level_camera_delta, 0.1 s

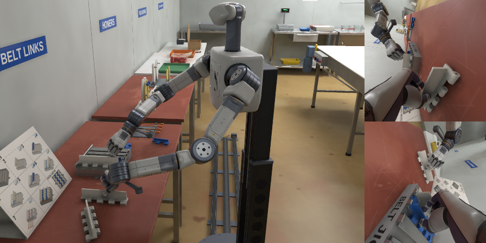R -342 779 1550, -58 81 0, -10 -7 -99, 7, tips 15 31 125, 16 63 125, 6 44 74, -10 41 65, -22 40 59. L -324 813 1279, -60 79 8, -12 0 -99, 0, tips 15 -38 125, 16 -55 126, 7 -44 73, -10 -40 65, -21 -39 59. Base. Camera 848, 0 36 93, 100 0 0

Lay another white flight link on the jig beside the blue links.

R500500500500500500499t500501500i500500500m500500499r500500500l501499501 L500500500500500500501t501493498i501507498m500500497r500500497l501500498 B500500500
